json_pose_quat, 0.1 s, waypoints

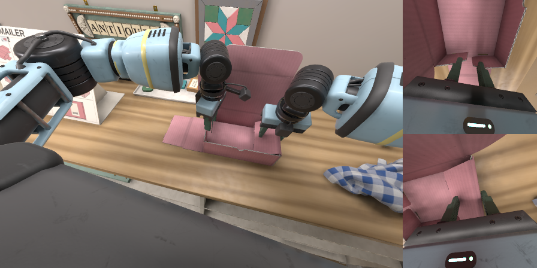R 529 -102 66, 17 0 -99, 8 -100 1, 50. L 510 96 78, 1 0 -100, -99 13 -2, 35. Base. Head 18 54. Camera 185 22 469, 56 18 -81, 31 -95 0
{"right": {"position": [0.529, -0.102, 0.066], "rotation": [0.002, 0.996, 0.042, 0.084], "gripper": 0.050}, "left": {"position": [0.510, 0.096, 0.078], "rotation": [0.005, -0.661, 0.750, -0.006], "gripper": 0.035}, "base": [0.000, 0.000, 0.000], "head": [0.316, 0.946]}

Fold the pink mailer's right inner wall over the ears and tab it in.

{"right": {"position": [0.534, -0.109, 0.044], "rotation": [0.024, 0.982, 0.047, 0.183], "gripper": 0.040}, "left": {"position": [0.511, 0.100, 0.059], "rotation": [0.002, -0.665, 0.747, 0.006], "gripper": 0.038}, "base": [0.001, 0.000, 0.000], "head": [0.307, 0.939]}
